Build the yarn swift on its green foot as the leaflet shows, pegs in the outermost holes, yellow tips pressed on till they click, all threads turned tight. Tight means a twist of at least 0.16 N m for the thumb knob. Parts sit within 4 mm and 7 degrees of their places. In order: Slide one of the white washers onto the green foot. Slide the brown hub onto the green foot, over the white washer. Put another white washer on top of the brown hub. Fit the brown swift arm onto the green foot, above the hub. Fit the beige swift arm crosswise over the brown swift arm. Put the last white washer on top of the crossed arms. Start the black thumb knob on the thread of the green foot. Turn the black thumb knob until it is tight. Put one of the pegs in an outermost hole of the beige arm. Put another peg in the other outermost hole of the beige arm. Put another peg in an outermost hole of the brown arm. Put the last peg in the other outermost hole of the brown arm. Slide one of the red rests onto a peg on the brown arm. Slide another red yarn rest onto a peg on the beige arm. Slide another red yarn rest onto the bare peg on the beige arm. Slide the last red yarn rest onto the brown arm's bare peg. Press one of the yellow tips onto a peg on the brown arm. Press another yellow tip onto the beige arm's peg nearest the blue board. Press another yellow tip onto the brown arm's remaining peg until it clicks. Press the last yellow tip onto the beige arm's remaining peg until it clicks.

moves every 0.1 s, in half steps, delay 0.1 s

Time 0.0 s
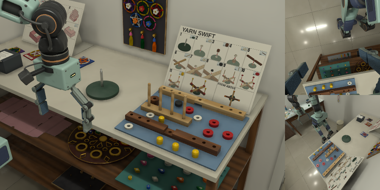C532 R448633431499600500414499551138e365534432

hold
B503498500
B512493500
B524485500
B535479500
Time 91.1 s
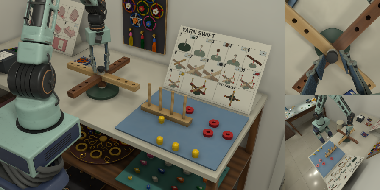C532 R453674587500600500414500450043e431550521

R500500500498388500500
R500502500500388500500
R500500500500388500500
R500500500500390498500
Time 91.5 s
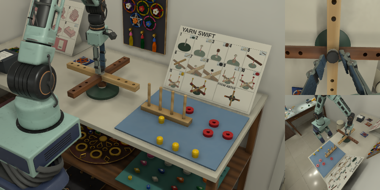C532 R453674587500600500480500402043e437550520

R500500500500390498500
R498500500500388500500
R500500500500388500500
R500502500500390500500
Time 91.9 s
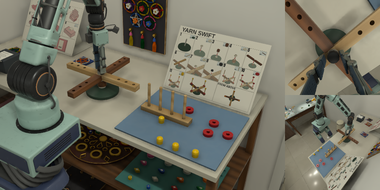C532 R453674587500600500560500420043e443551518

R500502500500398500500e524506494
R500500500500436500500
R498500500500476500500
hold
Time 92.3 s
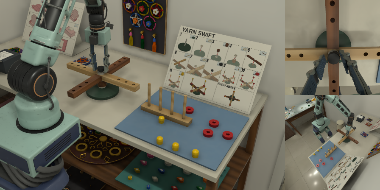C532 R452674587500600500594500467043e448552517

hold
R502500500500502500485
R502500500500508500500
R500500500500546500500
R496500500500586502500
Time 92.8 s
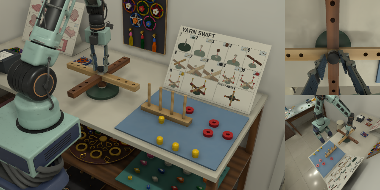C532 R453674587500600500594500465034e448552517

R494500500500606502500
R494500500500608502500
R494500500500610502495
R494500500500612502500
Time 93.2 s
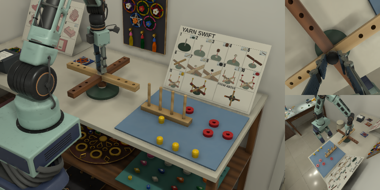C532 R453674587500600500549500413032e443551518

R494498502502610500500
R494498502502610500500
R494498502502610502500
R494498502502608502500
